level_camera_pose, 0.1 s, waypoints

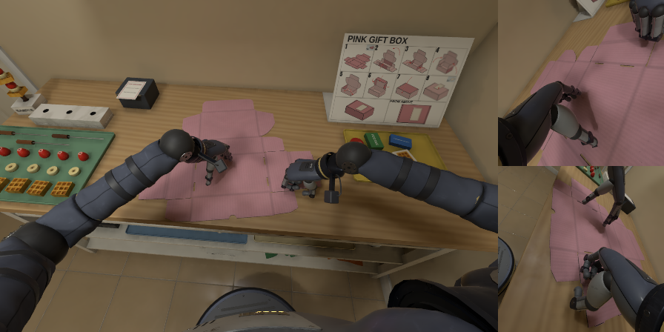R 140 583 327, 4 100 -2, -90 5 43, 10, tips 17 19 106, 21 44 84, 6 43 74, -10 40 66, -22 39 60. L -94 561 394, -1 100 -3, -51 -3 -86, 95, tips 15 8 124, 21 -102 125, 4 -102 126, -13 -102 122, -28 -101 104. Base. Head -8 54. Camera 602, 0 81 59, 100 0 0
R535646332504600498410505543010t500500500i500500500m500500500r500500500l500500500 L476640349499600497449497414095t500500500i500500500m500500500r500500500l500500500 B500500500 E500500

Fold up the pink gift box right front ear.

R535648333504600498410505543009i500498495r500500501 L477644349498600497450497413095
